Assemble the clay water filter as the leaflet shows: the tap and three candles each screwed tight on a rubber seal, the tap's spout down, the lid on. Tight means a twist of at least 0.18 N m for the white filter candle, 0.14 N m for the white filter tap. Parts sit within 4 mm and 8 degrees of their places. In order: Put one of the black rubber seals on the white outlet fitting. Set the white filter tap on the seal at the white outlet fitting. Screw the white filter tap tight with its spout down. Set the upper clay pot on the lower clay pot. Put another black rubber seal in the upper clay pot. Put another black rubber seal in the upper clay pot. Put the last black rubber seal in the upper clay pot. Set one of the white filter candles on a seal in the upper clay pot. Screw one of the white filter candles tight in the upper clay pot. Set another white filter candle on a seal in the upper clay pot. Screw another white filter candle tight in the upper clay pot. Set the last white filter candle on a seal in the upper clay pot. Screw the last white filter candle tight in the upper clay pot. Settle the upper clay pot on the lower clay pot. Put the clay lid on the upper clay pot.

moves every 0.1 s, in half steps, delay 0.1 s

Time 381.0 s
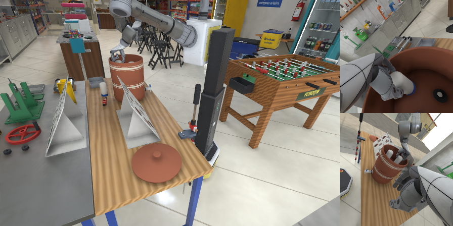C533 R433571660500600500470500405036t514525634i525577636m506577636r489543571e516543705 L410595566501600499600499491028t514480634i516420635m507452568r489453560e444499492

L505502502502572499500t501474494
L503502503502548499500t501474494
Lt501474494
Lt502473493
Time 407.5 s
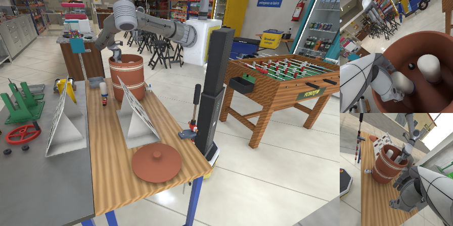C533 R433571660500600500469500405036t514525634i525577636m506577636r489543571e516543706 L410596566500600500495500400037t513486634i516412635m507453580r489457571e451513476

hold
hold
hold
Lt500499500i500504500
Lt500497500i500505500
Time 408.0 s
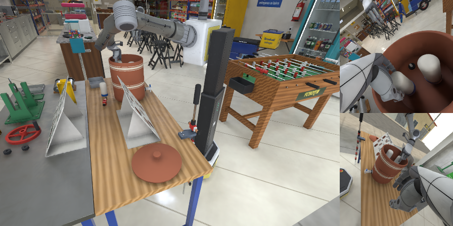C533 R433571660500600500470500405036t514525634i525577636m506577636r489543571e516543706 L410596566500600500495500400037t513486634i516412635m507453580r489457571e451513476

Li500505500
Li500505500
Lt500498500i500505500
Lt500498500i501500500
Lt500497500i500499500
Lt500496500
Lt500495499i500507499
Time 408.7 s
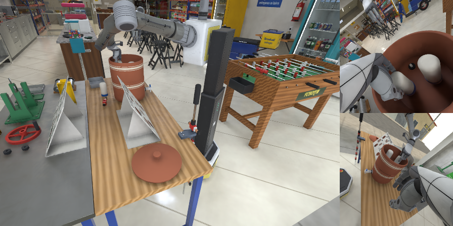C533 R433571660500600500469500405036t514525634i525577636m506577636r489543571e516543706 L410596566500600500495500400031t513483634i516417636m507453580r489457571e451513476

Lt501486498i502517497m500500497r500500497
Lt501477495i503526494
Lt501475495i503527494m500500496r500500497
Lt502474494i503527493m500500497r500500497
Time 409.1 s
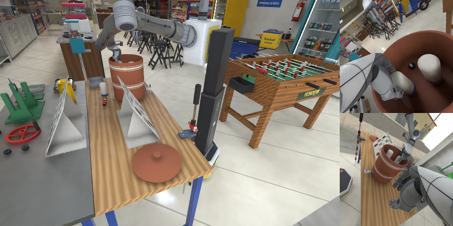C533 R433571660500600500469500405036t514525634i525577636m506577636r489543571e516543706 L410596566500600500495500400028t513481634i516420635m507453577r489457569e451513476

L504496499t502474494m500500497r500500497
Lt502474494m500500497r500500497
L504496499t502474494m500500497r500500497
L504496499500502500500t502474494m500500497r500499497
